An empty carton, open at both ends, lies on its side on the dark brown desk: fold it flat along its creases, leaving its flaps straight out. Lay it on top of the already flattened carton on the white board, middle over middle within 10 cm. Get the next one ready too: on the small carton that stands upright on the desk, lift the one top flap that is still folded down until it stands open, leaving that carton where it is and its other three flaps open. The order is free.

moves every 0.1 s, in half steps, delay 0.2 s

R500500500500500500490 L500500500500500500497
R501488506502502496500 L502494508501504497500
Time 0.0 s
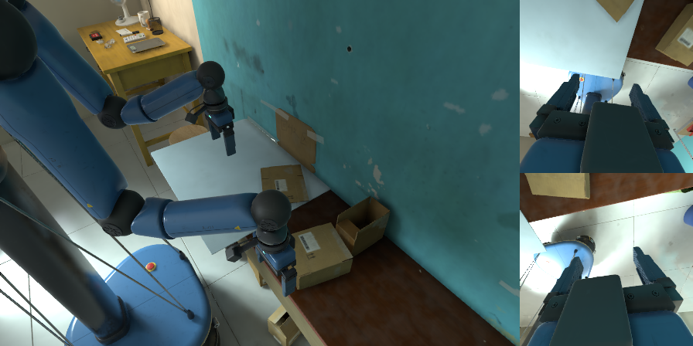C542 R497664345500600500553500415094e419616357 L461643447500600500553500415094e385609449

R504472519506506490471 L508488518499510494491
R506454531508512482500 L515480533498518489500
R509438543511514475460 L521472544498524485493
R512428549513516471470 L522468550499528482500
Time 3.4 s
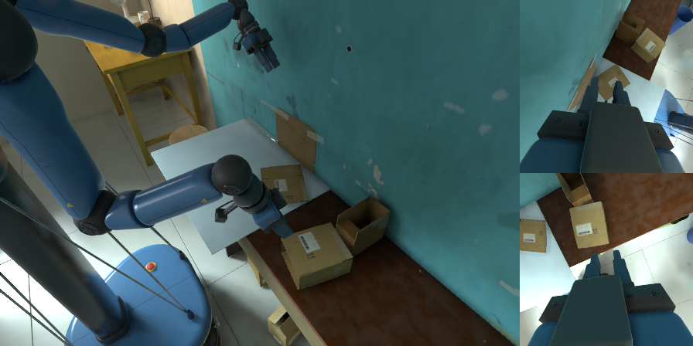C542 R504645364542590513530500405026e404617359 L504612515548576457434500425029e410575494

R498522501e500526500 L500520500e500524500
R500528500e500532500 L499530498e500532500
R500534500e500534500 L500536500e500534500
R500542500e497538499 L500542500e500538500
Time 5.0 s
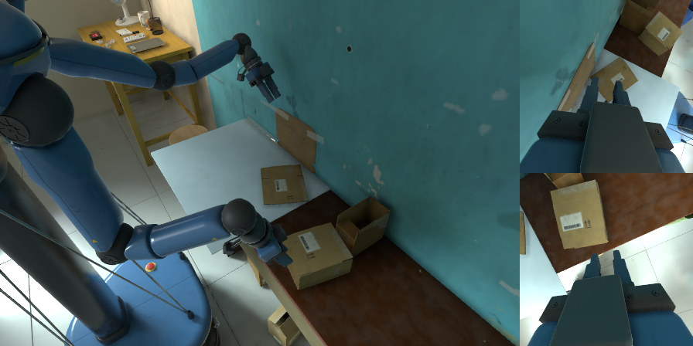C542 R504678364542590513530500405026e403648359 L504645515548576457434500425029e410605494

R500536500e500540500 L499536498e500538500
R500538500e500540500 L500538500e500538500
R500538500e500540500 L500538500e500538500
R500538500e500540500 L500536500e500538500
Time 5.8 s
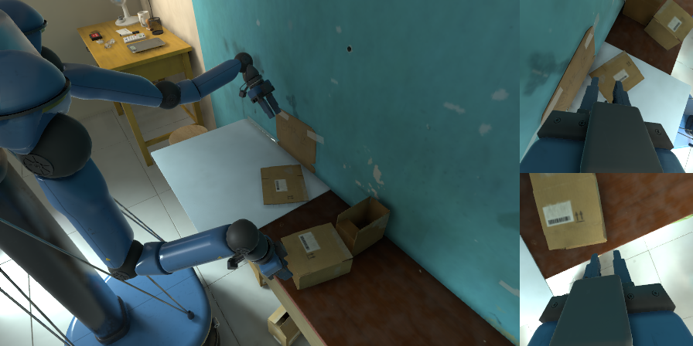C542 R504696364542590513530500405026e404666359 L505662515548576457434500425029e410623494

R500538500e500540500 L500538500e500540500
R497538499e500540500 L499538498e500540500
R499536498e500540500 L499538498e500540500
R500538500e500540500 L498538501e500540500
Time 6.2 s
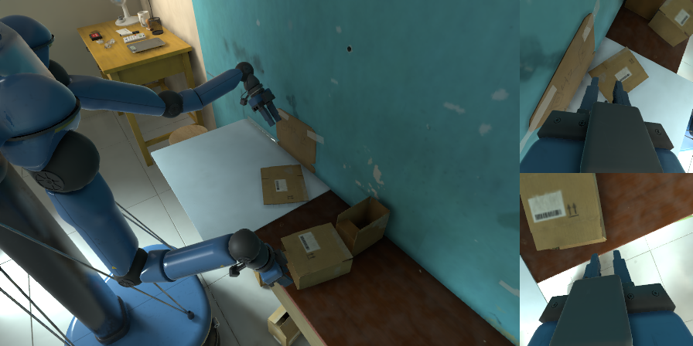C542 R504704364542590513530500405026e403675359 L505671514548576457434500425029e410632494

R500538500e500540500 L500538500e500538500
R500538500e500540500 L500538500e500538500
R500534500e500540500 L500532500e500538500
R500526500e503538501 L500524500e501536502
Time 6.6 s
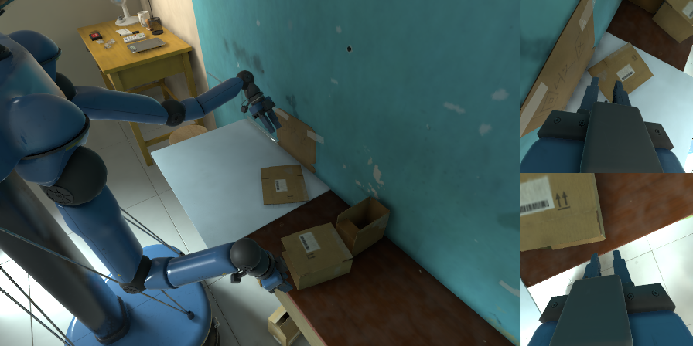C542 R504712364542590513530500405026e403681359 L505679514548576457434500425029e410639494

R500516500e503526501 L500516500e500524500
R500508500e500512500 L500508500e500510500
hold
hold
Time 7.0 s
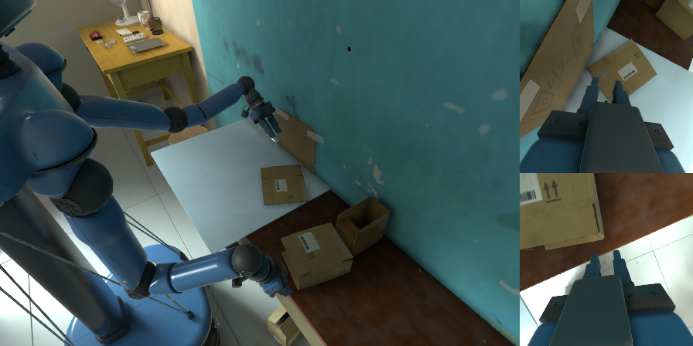C542 R504717364542590513530500405026e404689359 L505684515548576457434500425029e410646494

hold
R508504502501500495500
R520506507504500486500
R529510511507500480500
R537512511509500476500
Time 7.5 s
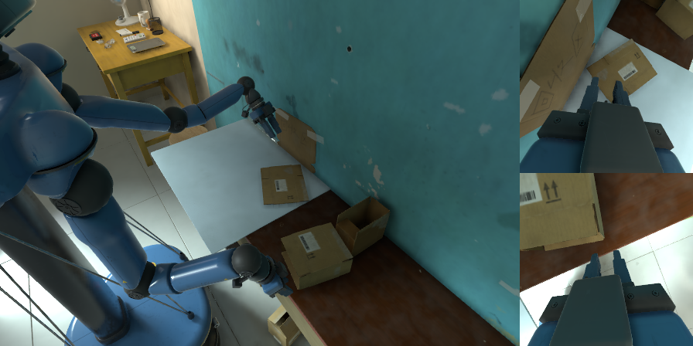C542 R506718364544589514530500405026e403689359 L505684515548576457434500425029e410646494

R542514513508500474500
R542514513507498473496
R539512512509500472500
R537512511508500474500
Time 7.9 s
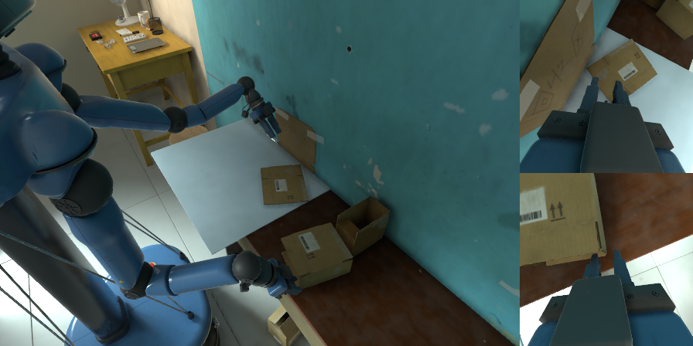C542 R514720367559578519531500405026e401689359 L505684515548576457434500425029e410646494

R528508509507500480496
R519504505504500486500
R508502502502500492496
R503500501501500497500
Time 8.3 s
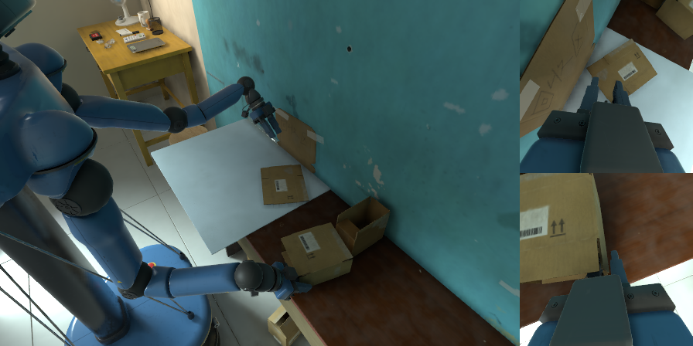C542 R521723369572566523531500405018e400689359 L505684515548576457434500425029e410646494

R500500500
R500500500500500500496
hold
R498500501500500500497
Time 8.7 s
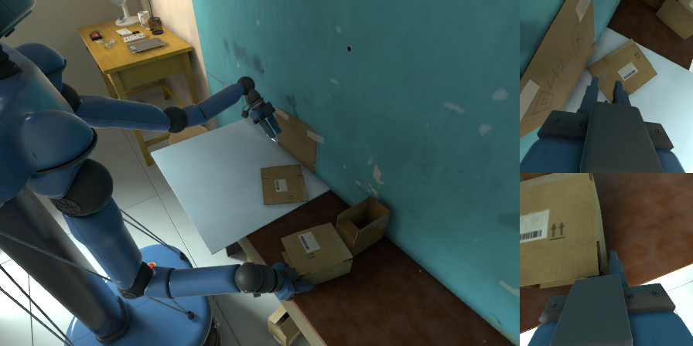C542 R522723369573564523531500405010e400689359 L505684515548576457434500425029e410646494

hold
R500500500500500500497
hold
R500498500
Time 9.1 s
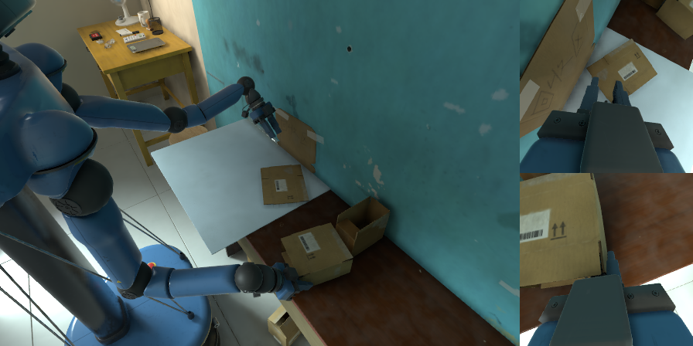C542 R522723369573564523531500405006e399689359 L505684515548576457434500425029e410646494

R497486499500500500506
R493472500
R485466506
R480464514
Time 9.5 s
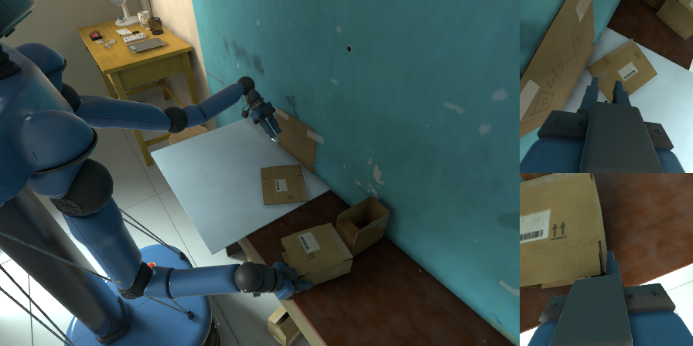C542 R522722369573564523531500405006e399689359 L505684515548576457434500425029e410646494

R482470517
R487480517
R493490511
hold
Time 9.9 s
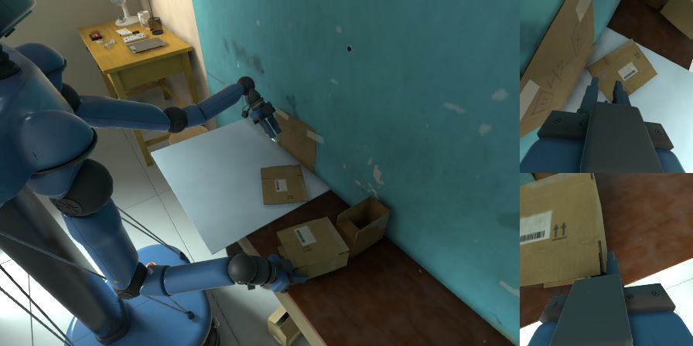C542 R518714372573564523531500405006e396689359 L505684515548576457434500425029e410646494

hold
hold
R491498521500502500500
R481496548500504500500
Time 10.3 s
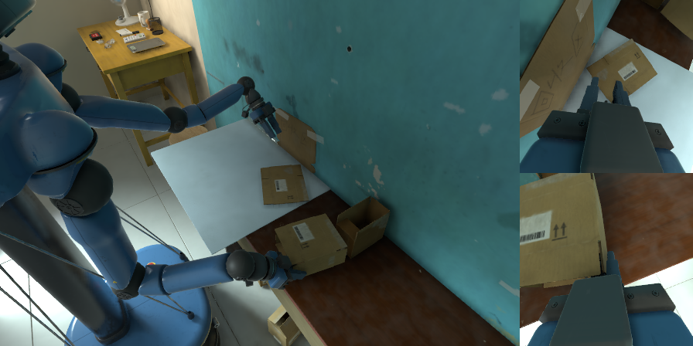C542 R517713373573564523531500405006e396689359 L505684515548576457434500425029e410646494

R472492572502504499500
R465492587502506499500
R462492594500506500500
R464492597500506500500
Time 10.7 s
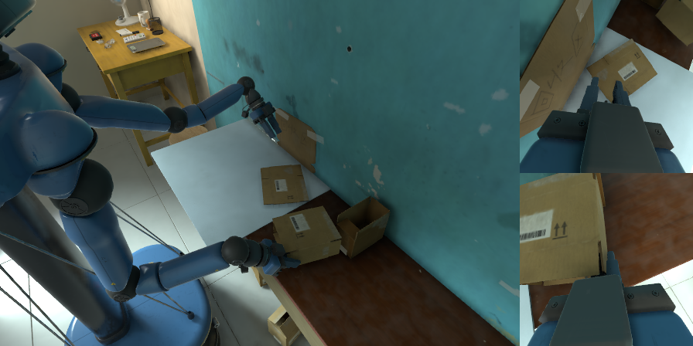C542 R512712388574564520527500404006e392688356 L505684515548576457434500425029e410646494

R468494600503506501500
R470496600503506501500
R473500601500506500500
R478500601500508500500
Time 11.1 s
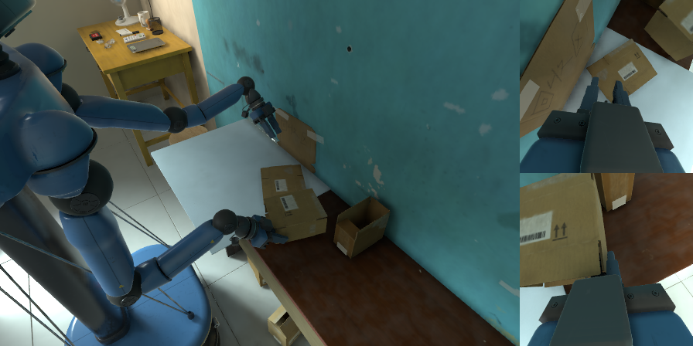C542 R504711410575564516522500402006e397689354 L505684514548576457434500425029e410646494

R480502602503508501500
R483502602503506501500
R483502602501506502500
R480502602500506500500
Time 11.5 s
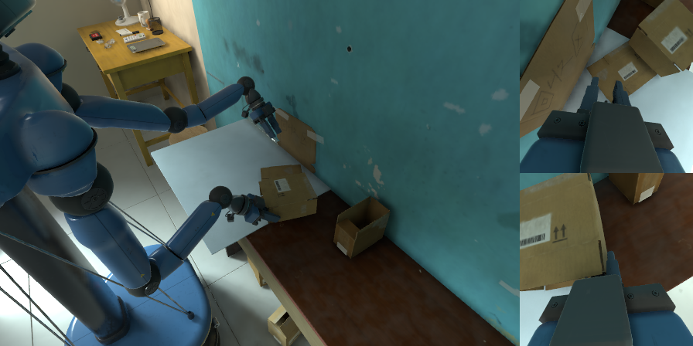C542 R500712433576564512516500401006e407689363 L505684515548576457434500425029e410646494

R480502602500506500500
R483502602501506502500
R482502601501506502500
R482504596500506500500
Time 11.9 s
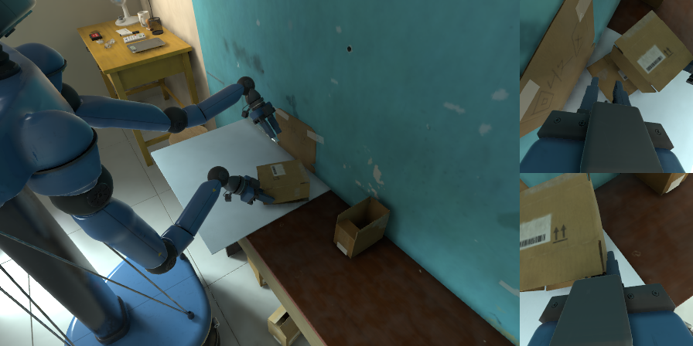C542 R496712455576564508510500401006e415686381 L505684515548576457434500425029e410646494

R487514573500504500500
R490526547501502502500
R497534523
R500532507502500499524
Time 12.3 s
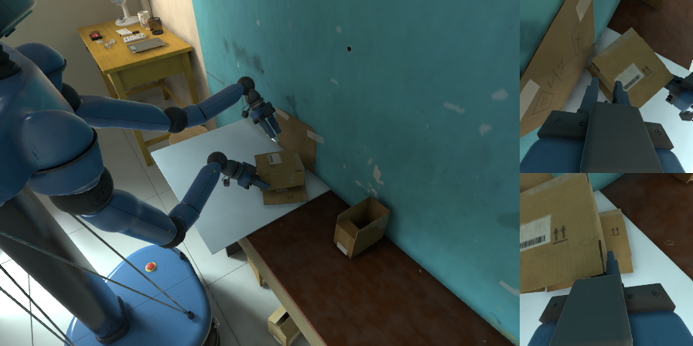C542 R493716472577564505506499400006e418681395 L505684515548576457434500425029e410646494

R499520498
hold
hold
hold
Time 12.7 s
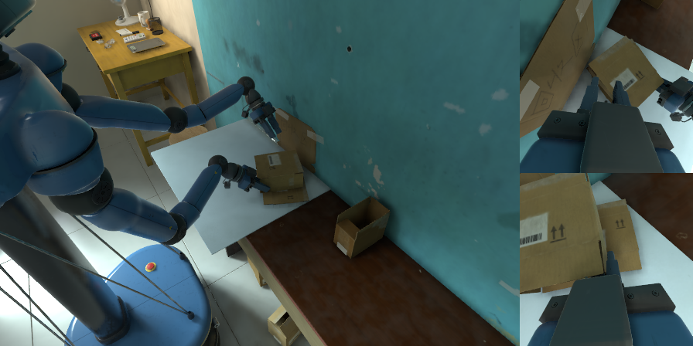C542 R493720473577564505506500400010e418680396 L505684515548576457434500425029e410646494

hold
R500498500499500503500 L498500497
R490496499500500507500 L501510481
R478494499499500514500 L502524464500502500500
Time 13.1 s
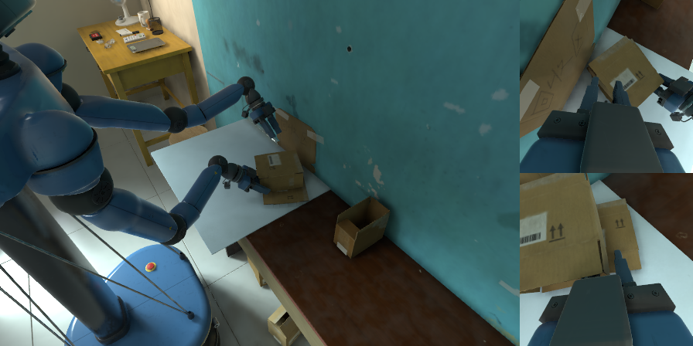C542 R493720473577564505506500400030e418680395 L505684514548576457434500425029e410646494

R464494498499500522500 L503530454
R454490497497500527500 L502532452
R449488495496500530500 L503534454
R450484497497500532500 L503536461502500499500
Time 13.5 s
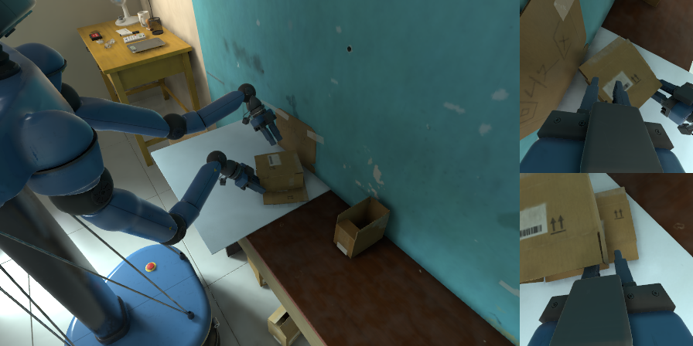C542 R487719472568573505506500400030e418680395 L505690507548576457433500425029e409651490

R449474492497500532500 L501536474
R454460488498500529500 L501534490
R471442482499500519500 L499520498
R490432478 L500504500
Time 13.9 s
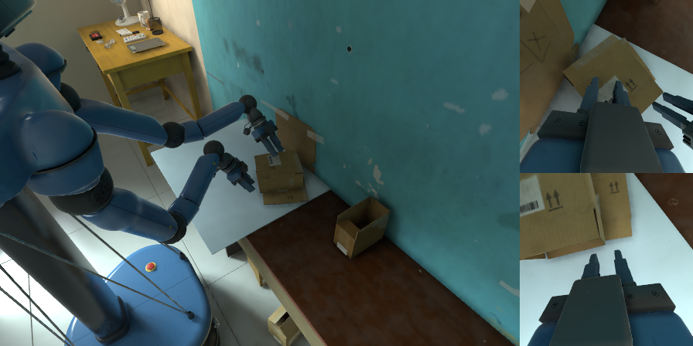C542 R474713470547588503507500400030e419680396 L506699499548577457433500425029e408656485

R498440480
R499456487
R500478493
hold
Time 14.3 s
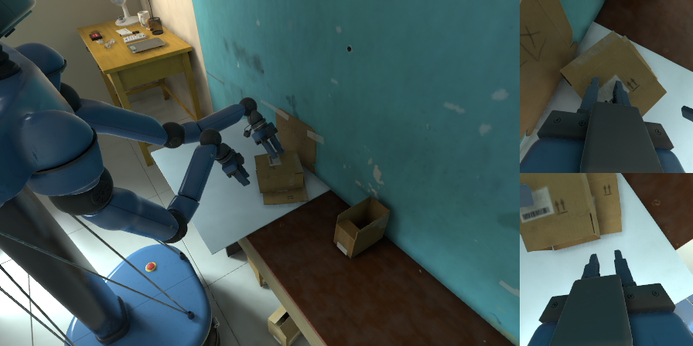C542 R473701467544590504507501400030e419680397 L506699499548577457433501425029e408656485

hold
hold
R516492488503506501503 L496508500500496500500
R538486473505514501508 L492516502500492500500
R558482460506520503500 L492518502500490500500
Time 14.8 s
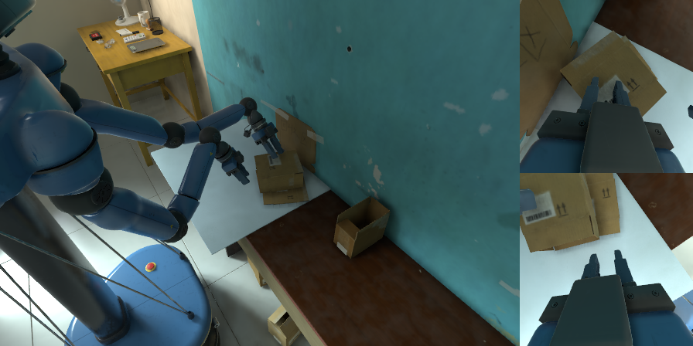C542 R474699465544590503505501400030e420680397 L505700499549577458434500425029e407657485

R569480451509522504514 L494516501500490500500
R576478447511524503500 L498510489
R579476445511526503506 L500512472
R579478445512528505500 L504518459
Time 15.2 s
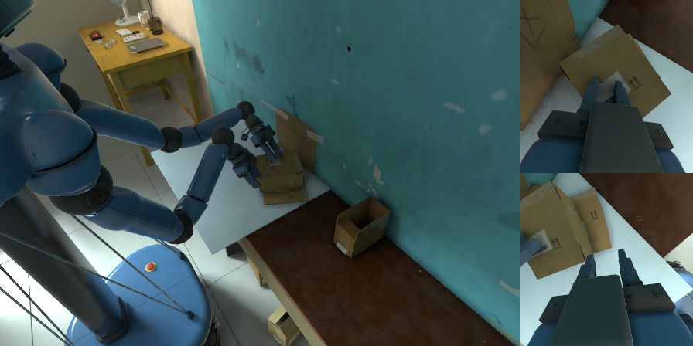C542 R489695455542591502488508401044e426679394 L504702499552576461439501421029e404661483

R579480445510526506504 L504526451
R579482445508526507500 L503536450
R578484443507528508503 L504544451
R579486445508528509500 L505548460501500502500
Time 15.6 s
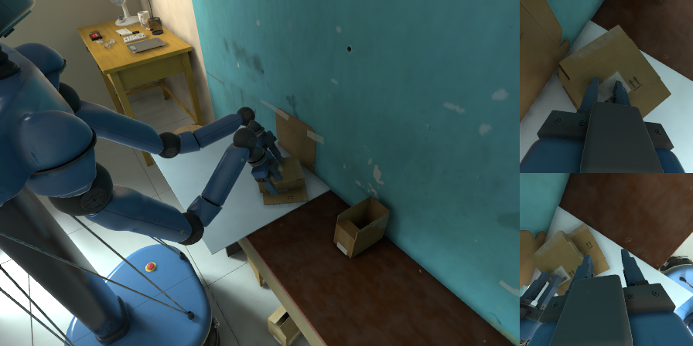C542 R506690442538592501468515407053e436677392 L506706489552576461439501421029e403664478

R578488443509526511500 L503548466
R575492443507526512500 L503550473
R575494443504528514500 L502550480
R576498444505528516500 L501540490
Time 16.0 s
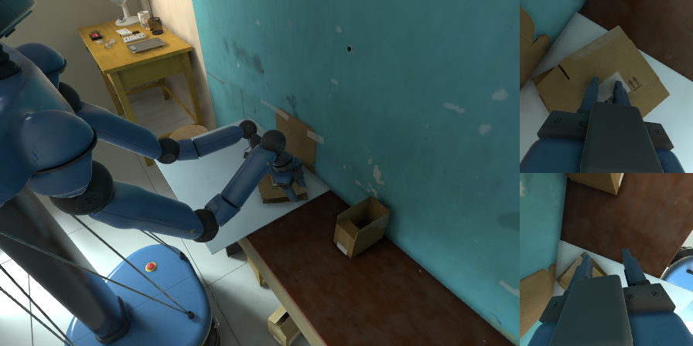C542 R524688430530595500448516416056e449671390 L506717481551577461439500421029e403666474

R578500443506526518503 L500530496
R576500444505526520500 L499516498
R576502444505526520500 L499514498
R576504447504526519500 L499502498
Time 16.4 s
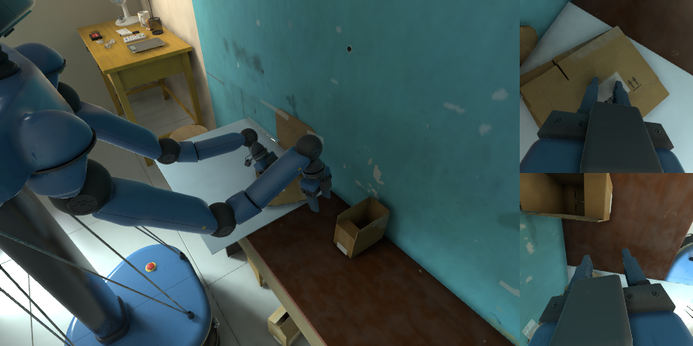C542 R541687417516599498429510430056e465660387 L507722480552576461439501421029e403666473

R571504452503524517500 L498486497
R554500462504518514500 L498466497
R535498473503514510500 L500450500
R517498486 L500454500
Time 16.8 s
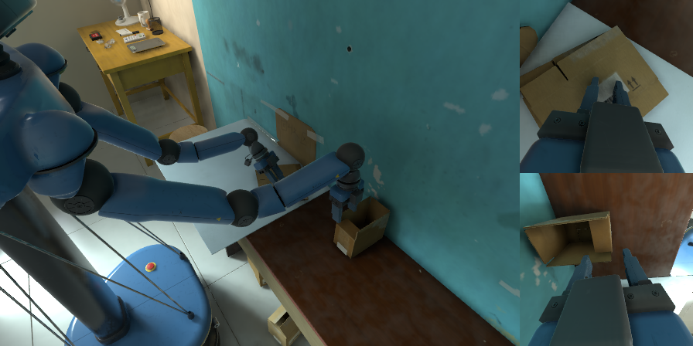C542 R555689407503600499418502443059e476647384 L507720480551577461439500421029e403666473

L500468500
L500484500
L500494500
hold
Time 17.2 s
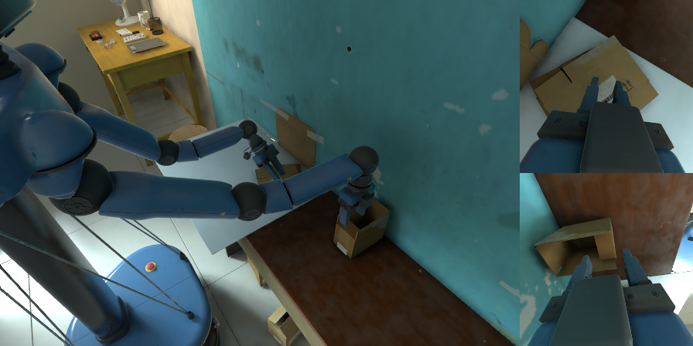C542 R558688404500600500416500446059e482639382 L506712480551577461439500421029e402667473

hold
R500516500 L485486511500500500513
R500534500 L469472523500500500534
R500548500 L455460533
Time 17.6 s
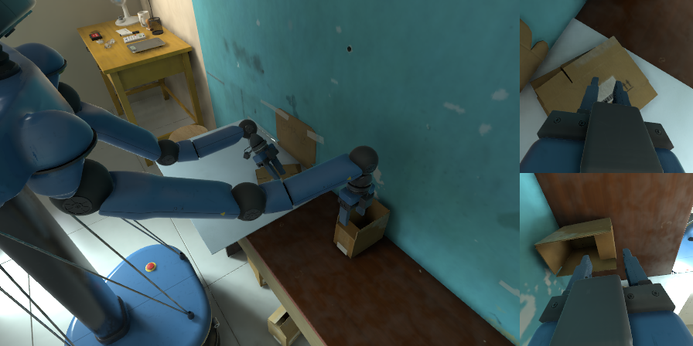C542 R558690404500600500416500446059e482640382 L505710481551577461439500421029e401667473

R500556500 L445452541500500500540
R500558500500498500500 L441448546500500500540
R501556502 L443450542498500501540
R503546501 L455462533498500501534
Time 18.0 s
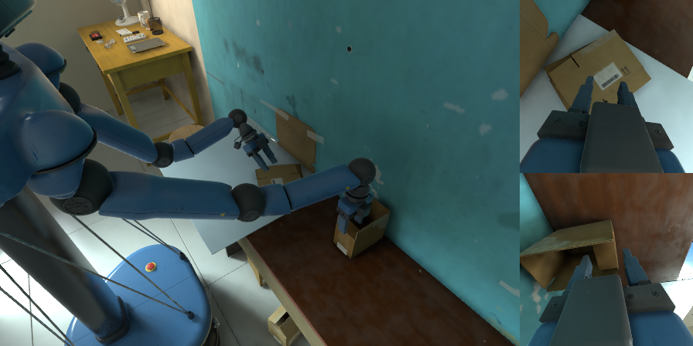C542 R558702404500600500416500446059e482640382 L494700490551577462439501420060e394672476

R499534498 L467474524
R494518494 L484486512
R485504490
R485488490498500504500
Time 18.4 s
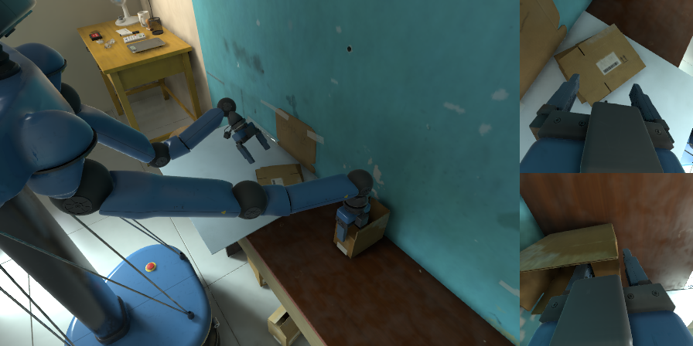C542 R558710404500600500416500446059e482639382 L487694495551577461440500420094e391673478

R486476492495500507500
R490470494495500507500
R490472494495500507500
R492472493493500508500
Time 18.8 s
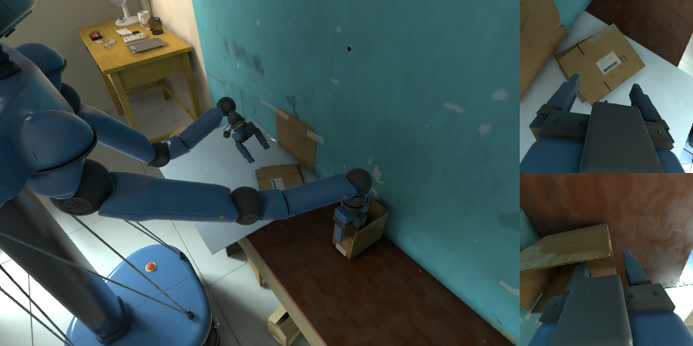C542 R555706402496600497416495446059e480642381 L487694495551577461439500420094e391673478

R489474493495500507500
R493484495498500504500
hold
hold
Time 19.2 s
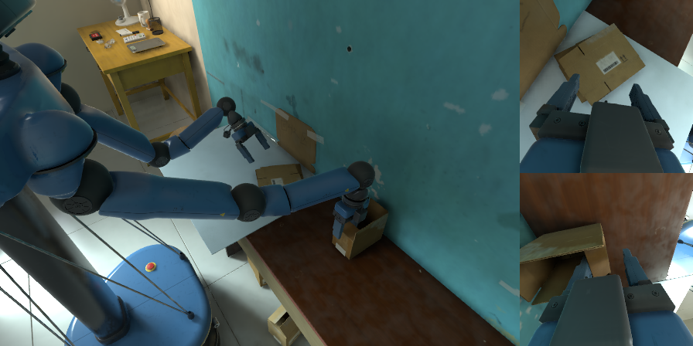C542 R553701401491599494417490446059e481640382 L487694495551577461439500420094e391673478

R500500500500500500460
R500498500500500500460
R500498500500500500460
R500500500500500500464
